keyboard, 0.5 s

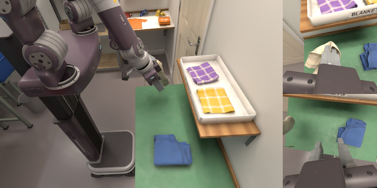R 41 469 486, 41 90 16, 33 2 -95, 36. L 41 486 669, 82 57 -5, -24 25 -94, 2. Base. Camera 1653, -5 73 68, 100 7 0

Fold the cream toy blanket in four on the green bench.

R> a14 f22 s6 i4 q15 l8 L> r24 w8 q11 j5 x2
